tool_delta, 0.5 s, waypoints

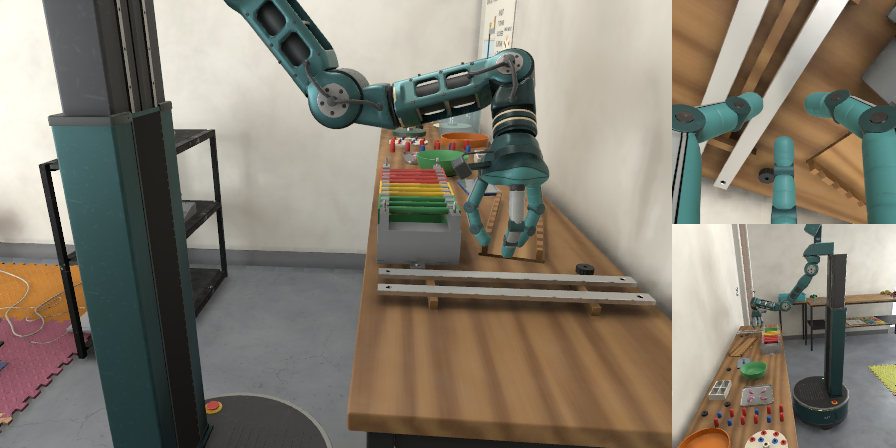R 251 278 712, -1 100 0, 11 0 99, 39, tips 0 -28 153, 24 14 153, -24 14 153. Base. Camera 355, 0 33 94, 100 1 0

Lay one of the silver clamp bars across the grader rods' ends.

R498500552500500500499t500500500i500500500m500500500 B500500500
